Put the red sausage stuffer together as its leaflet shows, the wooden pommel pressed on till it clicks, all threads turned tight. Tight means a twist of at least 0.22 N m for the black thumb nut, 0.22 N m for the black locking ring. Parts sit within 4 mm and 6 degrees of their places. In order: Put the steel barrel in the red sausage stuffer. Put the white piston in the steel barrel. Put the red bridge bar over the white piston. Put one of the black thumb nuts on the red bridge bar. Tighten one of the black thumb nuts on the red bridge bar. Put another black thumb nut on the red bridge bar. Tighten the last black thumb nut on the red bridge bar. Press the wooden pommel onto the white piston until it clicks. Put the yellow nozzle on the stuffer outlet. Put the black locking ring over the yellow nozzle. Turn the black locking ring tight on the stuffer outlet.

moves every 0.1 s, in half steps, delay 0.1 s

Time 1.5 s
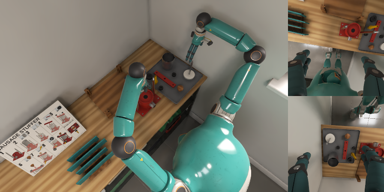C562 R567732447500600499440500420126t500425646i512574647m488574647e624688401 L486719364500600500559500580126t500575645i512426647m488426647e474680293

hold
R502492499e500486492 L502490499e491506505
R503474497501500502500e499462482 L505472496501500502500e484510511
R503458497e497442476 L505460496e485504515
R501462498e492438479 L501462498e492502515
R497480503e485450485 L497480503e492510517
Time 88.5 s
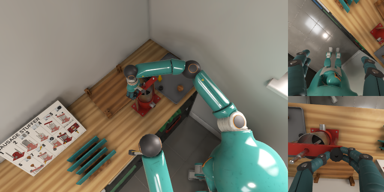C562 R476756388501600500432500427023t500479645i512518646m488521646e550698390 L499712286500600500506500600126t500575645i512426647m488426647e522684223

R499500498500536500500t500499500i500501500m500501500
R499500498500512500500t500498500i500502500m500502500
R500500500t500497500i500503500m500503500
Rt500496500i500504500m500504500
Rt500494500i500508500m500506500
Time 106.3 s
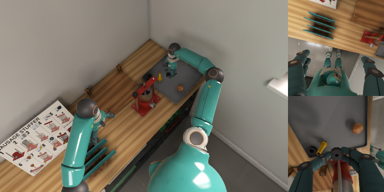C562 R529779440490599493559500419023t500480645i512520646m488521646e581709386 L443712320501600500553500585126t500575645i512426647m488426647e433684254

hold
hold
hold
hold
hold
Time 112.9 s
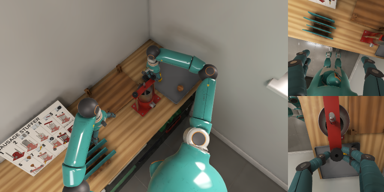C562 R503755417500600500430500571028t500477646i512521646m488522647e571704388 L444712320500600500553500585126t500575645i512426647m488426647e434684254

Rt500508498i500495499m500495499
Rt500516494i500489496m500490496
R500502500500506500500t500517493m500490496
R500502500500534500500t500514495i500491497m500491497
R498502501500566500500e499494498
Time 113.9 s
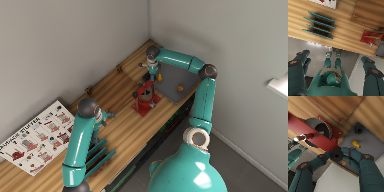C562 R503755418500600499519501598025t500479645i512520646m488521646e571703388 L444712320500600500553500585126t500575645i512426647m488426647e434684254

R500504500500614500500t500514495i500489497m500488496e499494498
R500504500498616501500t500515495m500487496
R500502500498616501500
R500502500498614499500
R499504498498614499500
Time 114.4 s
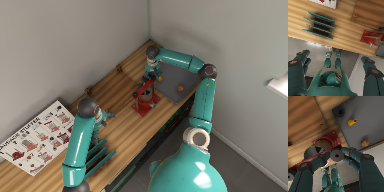C562 R502755418500600500596500529024t500479645i512520646m488521646e571702387 L444712321500600500553500585126t500575645i512426647m488426647e434684254

R501504498500614500500
R501502498500614500500e501494498
R499504498498614501500
R499504496498614501500
R499504496500614500500
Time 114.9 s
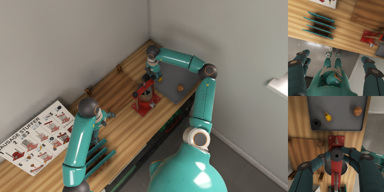C562 R503755419500600499571500430024t500479645i512520646m488521646e571702387 L445712320500600500553500585126t500575645i512426647m488426647e434684254

R497504497499614498500
R497502497498614501500
R497504497498614501500e499496498
R497504497498614501500
R498502499500614500500
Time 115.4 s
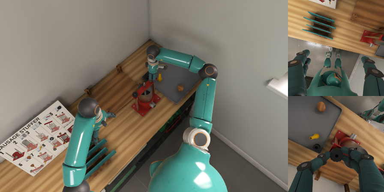C562 R504755418501600499471499404024t500479645i512519646m488521646e571702387 L445712320500600500553500585126t500575645i512426647m488426647e434684254

R496504499500614500500
R496504499500614500500e499494498
R496504499500614500500
R496504499500606500500t500512496i500493498m500492498
R496504501500570500500t500504498i500498499m500497499
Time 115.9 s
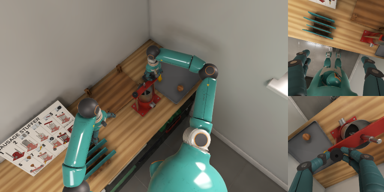C562 R504755418501600499402501479024t500479646i512519646m488521646e571701387 L445712320500600500553500585126t500575645i512426647m488426647e434684254

R496504501501532502500t500499500i500501500m500501500
Rt500498500i500503500m500502500
R499502502500502500500t500498500i500504500m500504500
Rt500497500i500505500m500505500
Rt500495499i500506500m500505500
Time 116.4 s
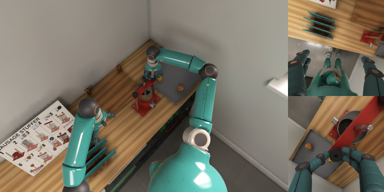C562 R503756418500600500400500503031t500475646i512522646m488523646e571701387 L444712320500600500553500585126t500575645i512426647m488426647e434684254

hold
R502500499500494500500t500497500i500503501
R502500499500468500500t500499500m500501500
R500500500500436500500
R500500500500412500500
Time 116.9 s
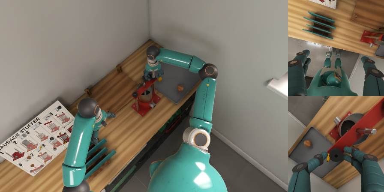C562 R503756418500600500401500486040t500470645i512528647m488527646e571701387 L444712320500600500553500585126t500575645i512426647m488426647e434684254

R501500502500398500500
R501500502500390500500e498496499
R498500501500388500500
R498498501501390502500
R498500501500390500500
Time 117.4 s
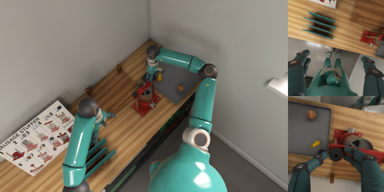C562 R503756418500600499457499409040t500470645i512528647m488527646e571701387 L444712320500600500553500585126t500575645i512426647m488426647e434684254

R498500501500390500500
R498500501500390500500
R500500500500390500500e499496498
R500500500502390499500
R498498499501388502500
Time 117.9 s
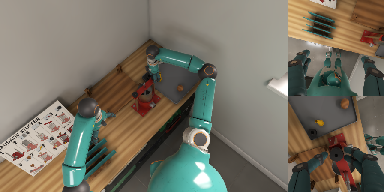C562 R503756418501600499557499418040t500470645i512528647m488527646e570702387 L444712320500600500553500585126t500575645i512426647m488426647e434684254

R499500498500388500500
R500500500500390500500
R499500498501390502500
R499500498501390502500
R499500498500390500500e499494498
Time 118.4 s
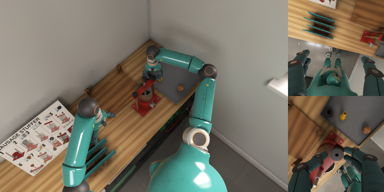C562 R503755418500600499600500508040t500470645i512528647m488527646e570703388 L444712320500600500553500585126t500575645i512426647m488426647e434684254

R502500499500390500500
R500498500500390500500
R502502499502390499500
R502500499501388502500
R502500499500388500500
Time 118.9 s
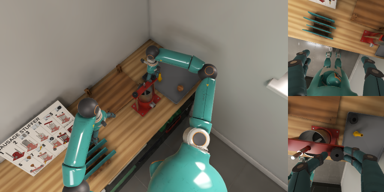C562 R503755418500600500543500590040t500470645i512528647m488527646e571703388 L444712320500600500553500585126t500575645i512426647m488426647e434684254

R502500499500390500500t500503500i500495499m500496500
R500500500500390500500t500504500i500494499
R500500500500396500500t500504500i500495500m500496500e501496498
R500500500500430500500t500504500i500496500m500496500
Rt500504500i500496500m500496500
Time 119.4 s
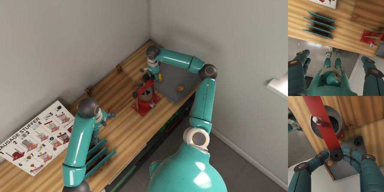C562 R503755418500600499449501586032t500474645i512522646m488524646e571703388 L444712320500600500553500585126t500575645i512426647m488426647e434684254

R500500500500524500500t500504500i500495500m500496500
R500500500500562500500t500504500m500501500
R500500500500588500500t500499500i500501500m500499500
R500500500500604500500t500505499i500497499m500494499
R500500500500610500500t500509497i500493497m500490497
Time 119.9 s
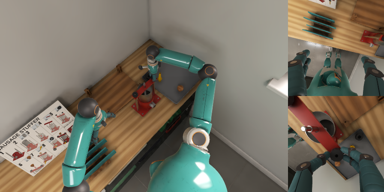C562 R503755418500600499491501600028t500477645i512520647m488524647e571703388 L444712320500600500553500585126t500575645i512426647m488426647e434684254

R500500500500612500500t500511496i500491497m500490497e499494498
R499500498498612501500t500511496i500490497m500490497
R499500498498610501500t500512496i500490497m500489497
R499500498500610500500t500512495i500489496
R499500498499610498500
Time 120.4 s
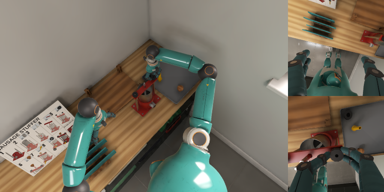C562 R503755418500600499582500558024t500479645i512519646m488522646e571703388 L444712321500600500553500585126t500575645i512426647m488426647e434684254

R499500498498610501500
R499500498498612501500e501496498
R499500496500612500500
R499498496500610500500
R499498496500610500500
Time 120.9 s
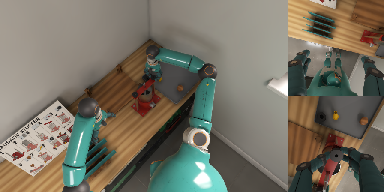C562 R503755418501600500591499458024t500479644i512519646m488521646e570702387 L445712321500600500553500585126t500575645i512426647m488426647e434684254

R497500497498610501500e499494498
R497500497498610501500
R497498497500610500500
R498500499500610500500
R498500499500610500500
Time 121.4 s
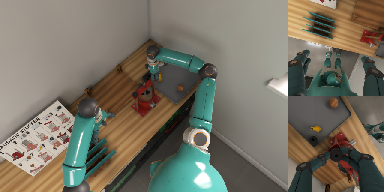C562 R503756418501600499509499400024t500479644i512518646m488521646e571702387 L445712320500600500553500585126t500575645i512426647m488426647e434684254

R498498499500610500500
R498500499500610500500e499496498
R498500499500612500500
R498498499500612500500
R498500501500610500500
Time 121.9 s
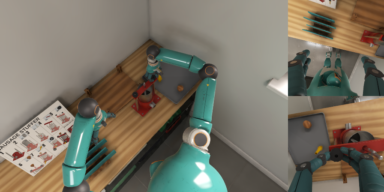C562 R504756418501600499418500442024t500479644i512518646m488521646e571702387 L444712320500600500553500585126t500575645i512426647m488426647e434684254

R498500501500604500500t500510497i500493498m500492498e499494498
R498500501500570500500t500503499i500498499m500497499
R498500501500530500500t500499500i500501500m500501500
R501500502500510500500t500498500i500502500m500502500
Rt500497500i500503500m500504500
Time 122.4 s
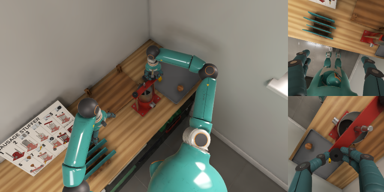C562 R503756418500600499400500502027t500477645i512519646m488522647e571701387 L444712320500600500553500585126t500575645i512426647m488426647e434684254

Rt500496500i500504500m500504500
R500500500t500495500i500508500m500505500
Rt500497500i500508500
R500500500500494500500i500505501
R500498500500466500500t500499501
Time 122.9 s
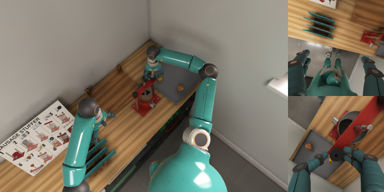C562 R503755418500600499400500502039t500472645i512528646m488527647e571701387 L444712320500600500553500585126t500575645i512426647m488426647e434684254

R498498501500436500500
R499500502500412500500i500499500
R499500502500398500500
R500500500501390502500
R500500500501390502500e501496498
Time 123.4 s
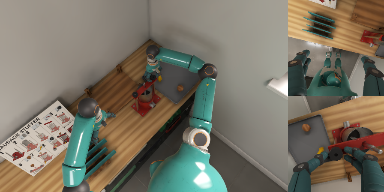C562 R503755418500600499424500435040t500471646i512528647m488528647e570702387 L444712320500600500553500585126t500575645i512426647m488426647e434684254

R498500501502390499500
R498500501502390499500
R498500501500388500500
R498500501500388500500
R498500501500390500500
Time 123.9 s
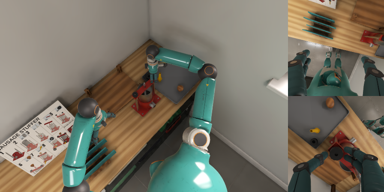C562 R503755418500600499519499402040t500471646i512528647m488528647e570702387 L444712320500600500553500585126t500575645i512426647m488426647e434684254

R499500498500390500500
R499500498501390502500e502498499
R499500498501390502500
R499500498500390500500
R500502500500388500500
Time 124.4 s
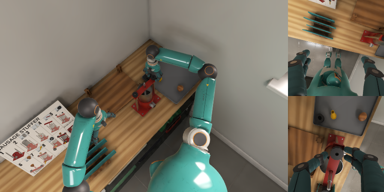C562 R502755418500600499594500466040t500471646i512528647m488528647e570702387 L444712320500600500553500585126t500575645i512426647m488426647e434684254

R500500500500388500500
R500500500500390500500e501496498
R501500498501390502500
R499498498501390502500
R502500499502390499500
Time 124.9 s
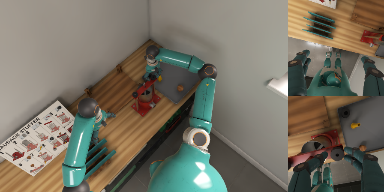C562 R502755418500600499576501565040t500471646i512528647m488528647e570702387 L444712320500600500553500585126t500575645i512426647m488426647e434684254

R502500499502390499500
R502500499500390500500
R502500499500388500500t500505500i500496500m500496500
R502500499500388500500t500506500i500495500m500495500e501496498
R500500500500396500500t500506500i500495500m500495500
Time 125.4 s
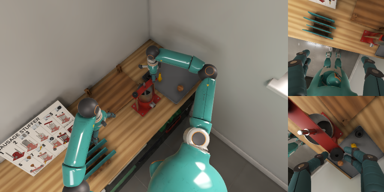C562 R503755418500600500482500598036t500473646i512526647m488526647e571703388 L444712320500600500553500585126t500575645i512426647m488426647e434684254

R500500500500432500500t500506500i500495500m500495500
Rt500506500i500495500m500495500
R501500502500522500500t500500499i500495500m500498500
R500500500500562500500t500504498i500498499m500498499
R498500501500590500500t500510496i500495498m500494498
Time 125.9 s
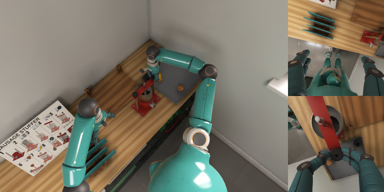C562 R503755418500600500457501590028t500477646i512521647m488522647e571703388 L444712320500600500553500585126t500575645i512426647m488426647e434684254

R498500501498604501500t500513496i500493497m500491497
R500500500498608501500i500494498
R500500500500610500500m500490497e499494498
R500500500500612500500
R500500500500612500500t500511496i500493498m500489497
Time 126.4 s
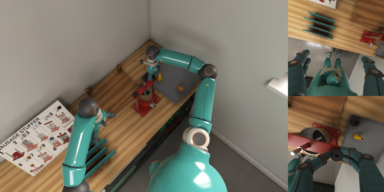C562 R502755418500600499551500586024t500480645i512520646m488522647e571703388 L444712320500600500553500585126t500575645i512426647m488426647e434684254

R500500500499610498500t500513495i500491497m500487496
R499500498498610499500t500514495i500490497m500486496
R499500498498612501500
R499500498500610500500e501494498
R499500498500610500500
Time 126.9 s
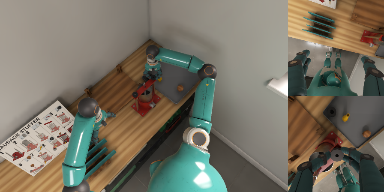C562 R503756418500600499600500498023t500480645i512519646m488522647e570703388 L444712321500600500553500585126t500575645i512426647m488426647e434684254

R499500496500610500500
R499500496500610500500
R499500496498610501500
R497500497498610501500e499496498
R497500497500610500500
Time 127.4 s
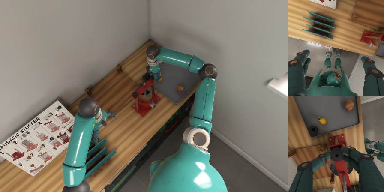C562 R503756419500600499549499413023t500480645i512519646m488522647e571702387 L445712321500600500553500585126t500575645i512426647m488426647e434684254

R497500497500610500500
R495500497500610500500
R495500497500612500500
R495500497500612500500e499490496
R496500499499610502500
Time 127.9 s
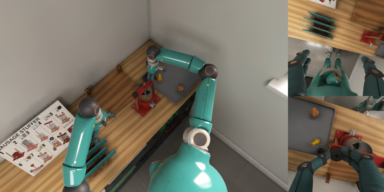C562 R504756418501600499449500414023t500480645i512519646m488521646e571702387 L445712320500600500553500585126t500575645i512426647m488426647e434684254

R496500499501610502500
R496500499500610500500
R496500501500604500500t500511496i500494498m500490497
R496500501500570500500t500504499i500498499m500497499
R496500501500530500500t500499500i500501500m500501500
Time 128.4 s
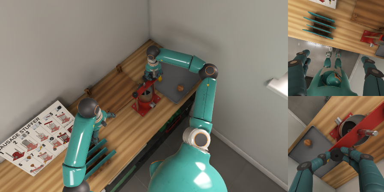C562 R503756418501600499400501495024t500479645i512519646m488521647e571701387 L444712320500600500553500585126t500575645i512426647m488426647e434684254

R497500503501508502500t500498500i500502500m500502500
R499500502501502502500t500497500i500504500m500503500
Rt500497500i500505500m500505500
Rt500494500i500507500m500505500
Rt500495500
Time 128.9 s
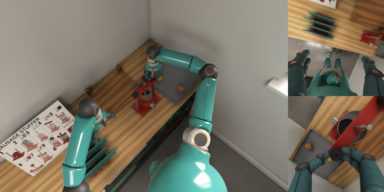C562 R503756418500600499400500503033t500475646i512523646m488525647e571701387 L444712320500600500553500585126t500575645i512426647m488426647e434684254

Rt500497500
R500500500500494500500
R500502500500468500500
R500502500500436500500
R500500500500412500500
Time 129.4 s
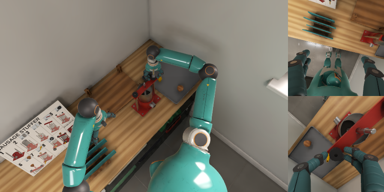C562 R503756418500600499401500486040t500471646i512528646m488528647e571701387 L444712320500600500553500585126t500575645i512426647m488426647e434684254

R498500501500398500500
R499500502500390500500e498496499
R499500502500388500500
R498498501501390502500
R499500498502390499500
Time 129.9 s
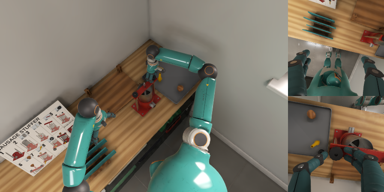C562 R503756418500600499457499410040t500471646i512528646m488528647e570701387 L444712320500600500553500585126t500575645i512426647m488426647e434684254

R500500500502390499500
R498500501500390500500
R498500501500390500500e498496499
R498500499501388502500
R498500499501388502500
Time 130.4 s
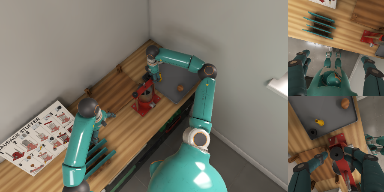C562 R503756418500600499557499418040t500471646i512528646m488528647e570702387 L444712320500600500553500585126t500575645i512426647m488426647e434684254

R499500498500390500500
R500500500500390500500
R500500500500390500500
R499500498502390499500e501494498
R499500498502390501500
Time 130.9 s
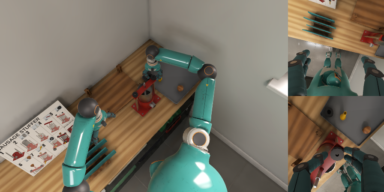C562 R502756418500600499600500508040t500471646i512528646m488528647e570703388 L444712320500600500553500585126t500575645i512426647m488426647e434684254

R499500498501390502500
R502502499500390500500
R502500499500388500500
R502500499500388500500
R502500499500390500500
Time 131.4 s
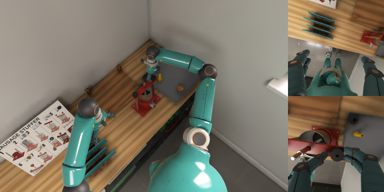C562 R502756418500600499543501590040t500471646i512528646m488528647e571703388 L444712320500600500553500585126t500575645i512426647m488426647e434684254

R502500499500390500500t500505500i500497501m500496500
R502500499500390500500i500496501m500495500e501496498
R502500499500396500500t500505500i500496500m500495500
R500498500500432500500t500505500i500495500m500495500
Rt500505500i500494500m500498500
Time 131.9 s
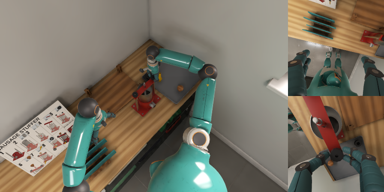C562 R503756417500600499449501586031t500476646i512524647m488524647e571703388 L444712320500600500553500585126t500575645i512426647m488426647e434684254

R500500500500522500500t500505500m500501500
R500500500500560500500t500501500i500495500m500501500
R498502501500588500500t500504499i500498499m500496499
R498502501500604500500t500508497i500494498m500492498
R500500500500610500500m500493498
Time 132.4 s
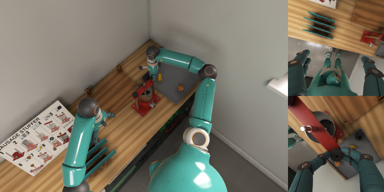C562 R503756418500600499491501600026t500478646i512520647m488523647e571703388 L444712320500600500553500585126t500575645i512426647m488426647e434684254

R500500500500612500500t500509497i500493498m500493498e499494498
R500500500500612500500t500510496i500492497m500492498
R499500498500610500500t500512496i500491497m500491498
R499500498498610501500t500513495i500490496m500490497
R499500498498612501500t500514495i500489496m500489497
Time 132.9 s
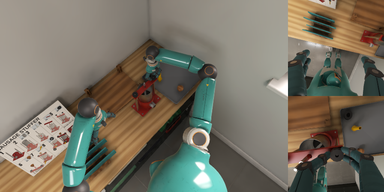C562 R502756418500600500582500558024t500480645i512520647m488522647e571703388 L444712321500600500553500585126t500575645i512426647m488426647e434684254

R499500498498610501500t500515494i500488496m500488496
R499500498499610498500e497490497
R499500498499610498500
R499500496500610500500
R499500496498612501500
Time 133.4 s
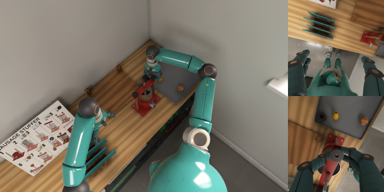C562 R503756419501600500591499458024t500480645i512520646m488522646e570702387 L444712321500600500553500585126t500575645i512426647m488426647e434684254

R497500497498612501500
R497500497500610500500
R497498497500610500500
R497500497500610500500
R497500497500610500500e499494498
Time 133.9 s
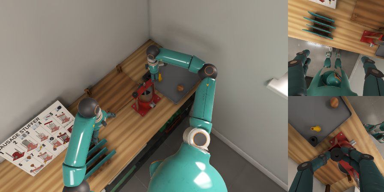C562 R503756419501600499509499400024t500480645i512520646m488522646e571702387 L445712320500600500553500585126t500575645i512426647m488426647e434684254

R495498497500610500500
R495500497501610502500
R495500497501610502500
R496500499500610500500
R496500499500610500500e498496499
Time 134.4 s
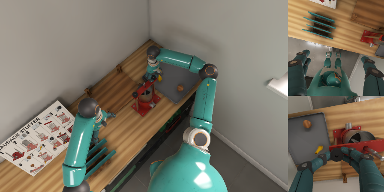C562 R504756418501600499419500442024t500480645i512519646m488521646e571702387 L445712320500600500553500585126t500575645i512426647m488426647e434684254

R496500499501604502500t500511496i500492497m500492498
R496498499501570502500t500504499i500497500m500497500
R496500501500532500500t500499500i500501500m500501500
Rt500498500i500502500m500502500
Rt500498500i500504500m500504500
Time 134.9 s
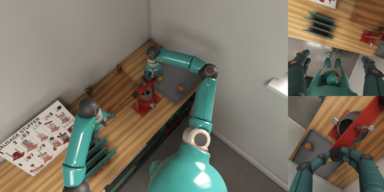C562 R503756418501600499400501503027t500477646i512520646m488522646e571702387 L445712320500600500553500585126t500575645i512426647m488426647e434684254

Rt500497500i500505500m500505500
Rt500494500i500507500
Rt500494499
R500498500500496500500t500497500
R500498500500472500500m500501500
